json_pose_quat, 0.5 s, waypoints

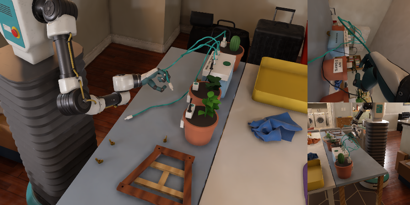R 323 -438 962, 35 -85 -40, 86 12 49, 9, tips 18 30 106, 18 65 107, 7 43 74, -10 40 66, -22 39 60. Base. Camera -688 -1110 1844, 62 46 -63, 61 -79 2
{"arm": {"position": [0.323, -0.438, 0.962], "rotation": [0.522, 0.641, 0.538, -0.165], "gripper": 0.009, "thumb": [0.018, 0.030, 0.106], "index": [0.018, 0.065, 0.107], "middle": [0.007, 0.043, 0.074], "ring": [-0.010, 0.040, 0.066], "little": [-0.022, 0.039, 0.060]}, "base": [0.000, 0.000, 0.000]}

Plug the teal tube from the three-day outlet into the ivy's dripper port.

{"arm": {"position": [0.210, -0.413, 0.857], "rotation": [0.350, 0.798, 0.454, -0.185], "index": [0.017, 0.065, 0.107], "middle": [0.007, 0.043, 0.075], "ring": [-0.010, 0.040, 0.067], "little": [-0.021, 0.039, 0.059]}}
